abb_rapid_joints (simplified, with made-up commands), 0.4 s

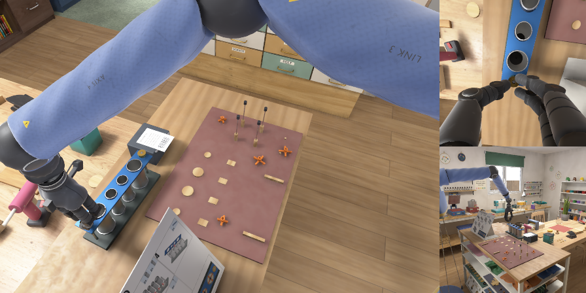R joints 101 -9 -134 66 -50 26 -32, 875 174 157, 1 0 -100, -92 -39 -1, 7, tips 0 -15 176, 15 14 178, -15 14 178. Torso joints 923. Base. Camera 366 212 909, 41 -49 -77, -75 -66 2
MoveAbsJ [100.6,-9.2,-134.0,65.7,-50.1,26.2,-32.3], v10, fine, tool0;
g_MoveTo 7.1;
Set_thumb [0.0,-15.5,176.5];
Set_index [15.2,13.9,178.0];
Set_middle [-15.2,14.4,178.3];
Set_torso [922.7];
Set_base [0.0,0.0,0.0];

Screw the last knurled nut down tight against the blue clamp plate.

MoveAbsJ [99.9,-8.7,-132.5,65.4,-51.7,25.3,-39.1], v20, fine, tool0;
g_MoveTo 7.2;
Set_thumb [0.0,-15.2,176.7];
Set_index [15.2,14.2,178.1];
Set_middle [-15.2,14.1,178.1];
Set_torso [921.4];
Set_base [-0.1,0.0,0.0];
